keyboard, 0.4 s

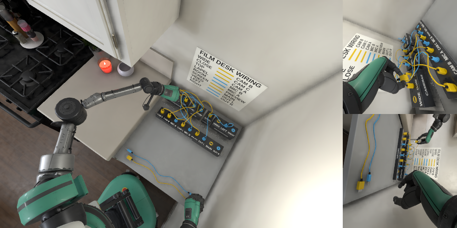R 210 888 -97, 72 67 18, -24 -1 97, 16, tips 15 25 124, 15 69 125, 7 43 74, -10 40 67, -21 39 60. L 96 868 430, 31 88 37, -92 17 36, 7, tips 16 -31 124, 15 -61 126, 6 -45 63, -10 -43 56, -22 -42 51. Base. Camera 1028, 8 93 36, 100 -8 0

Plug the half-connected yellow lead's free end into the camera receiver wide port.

R> x1 L> a11 f22 w51 i14 e5 l2 x7 thumb 0 1 1 index 0 -1 0
